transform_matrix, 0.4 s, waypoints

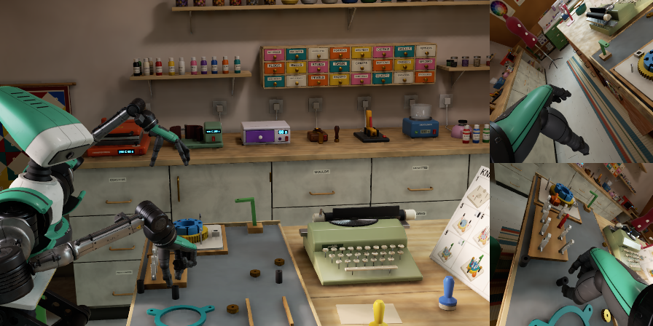R 451 -253 67, 0 1 -100, 50 87 0, 15, tips 15 26 124, 16 67 125, 6 43 75, -10 40 66, -21 39 60. L 418 431 200, 0 -1 -100, -100 0 0, 96, tips 15 12 123, 21 -106 124, 4 -106 125, -13 -107 122, -28 -104 102. Base. Camera 527 -1713 701, 7 97 -23, 100 -8 -2
right matrix: -0.867 0.498 -0.004 0.451 0.498 0.867 0.006 -0.253 0.006 0.003 -1.000 0.067; gripper: 0.015; thumb: 0.015 0.026 0.124; index: 0.016 0.067 0.125; middle: 0.006 0.043 0.075; ring: -0.010 0.040 0.066; little: -0.021 0.039 0.060
left matrix: 0.000 -1.000 -0.002 0.418 -1.000 0.000 -0.009 0.431 0.009 0.002 -1.000 0.200; gripper: 0.096; thumb: 0.015 0.012 0.123; index: 0.021 -0.106 0.124; middle: 0.004 -0.106 0.125; ring: -0.013 -0.107 0.122; little: -0.028 -0.104 0.102
base: 0.000 0.000 0.000

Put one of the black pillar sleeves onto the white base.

right matrix: -0.868 0.497 -0.002 0.452 0.497 0.868 0.004 -0.252 0.004 0.003 -1.000 0.058; thumb: 0.015 0.025 0.124; index: 0.015 0.068 0.125
